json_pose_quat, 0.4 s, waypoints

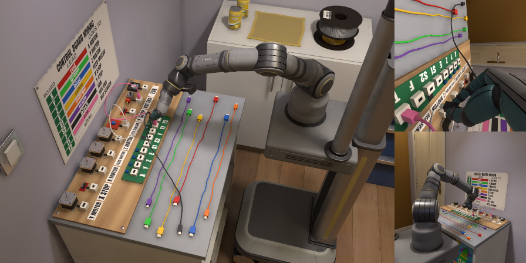R 580 192 960, 61 5 -79, -8 100 0, 3, tips 13 26 105, 13 47 106, 6 37 53. Base. Camera 173 1101 1960, 17 -65 -74, -97 -26 0
{"arm": {"position": [0.580, 0.192, 0.960], "rotation": [0.325, -0.041, 0.945, 0.012], "gripper": 0.003, "thumb": [0.013, 0.026, 0.105], "index": [0.013, 0.047, 0.106], "middle": [0.006, 0.037, 0.053]}, "base": [0.000, 0.000, 0.000]}

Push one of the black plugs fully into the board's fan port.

{"arm": {"position": [0.580, 0.192, 0.924], "rotation": [0.336, -0.028, 0.941, 0.016], "gripper": 0.000, "thumb": [0.014, 0.034, 0.103], "index": [0.015, 0.038, 0.103]}}
